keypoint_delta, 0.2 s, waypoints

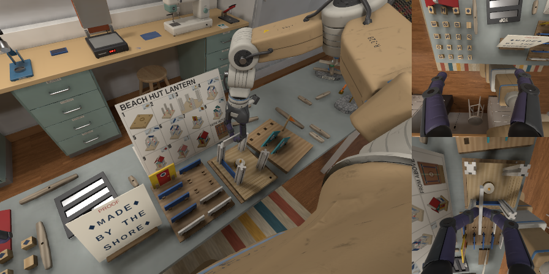R 99 513 457, 2 100 -3, 55 -4 -83, 0, tips 0 -8 145, 0 8 145. L -378 335 43, 0 100 0, 79 0 62, 126, tips 0 75 146, 0 -74 147. Base. Head -38 48. Camera 680, 0 75 67, 100 0 0

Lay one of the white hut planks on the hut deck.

R504510526500500504505499497t500515492i500478488 L500500500 B500501500 E504500
